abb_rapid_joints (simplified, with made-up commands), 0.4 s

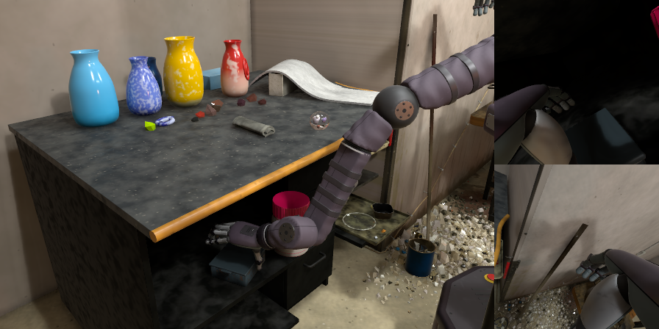R joints -28 26 9 88 130 -54 -125, 559 73 1079, 0 0 -100, 100 0 0, 114, tips 15 -24 137, 21 109 141, 4 109 141, -13 110 136, -28 111 118. L joints 98 85 -4 48 -53 -50 38, 41 904 503, 33 32 -89, -38 -82 -44, 114, tips 15 32 133, 21 -118 136, 4 -117 136, -12 -118 131, -29 -119 113. Torso joints 479. Camera -882 823 1182, 91 4 -41, 3 -100 -3
T_ROB_R: MoveAbsJ [-28.1,25.9,8.6,88.5,129.7,-53.9,-125.0], v10, fine, tool0;
T_ROB_R: g_MoveTo 114.2;
T_ROB_R: Set_thumb [15.1,-24.4,137.4];
T_ROB_R: Set_index [21.1,109.2,140.6];
T_ROB_R: Set_middle [3.9,109.5,140.5];
T_ROB_R: Set_ring [-12.6,110.0,135.9];
T_ROB_R: Set_little [-28.1,111.1,118.2];
T_ROB_L: MoveAbsJ [97.7,85.4,-4.2,48.3,-53.5,-49.9,37.6], v10, fine, tool0;
T_ROB_L: g_MoveTo 114.2;
T_ROB_L: Set_thumb [15.0,32.4,132.7];
T_ROB_L: Set_index [20.9,-117.7,135.7];
T_ROB_L: Set_middle [4.0,-117.5,136.1];
T_ROB_L: Set_ring [-12.4,-118.0,131.1];
T_ROB_L: Set_little [-29.0,-118.9,113.2];
Set_torso [478.7];

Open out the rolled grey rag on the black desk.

T_ROB_L: MoveAbsJ [97.7,84.2,-4.3,51.1,-52.5,-51.0,36.1], v30, fine, tool0;
T_ROB_L: Set_thumb [14.9,32.9,132.9];
T_ROB_L: Set_index [21.0,-118.1,135.5];
T_ROB_L: Set_middle [4.1,-116.9,135.9];
T_ROB_L: Set_ring [-12.5,-117.9,131.2];
T_ROB_L: Set_little [-28.6,-119.2,112.7];
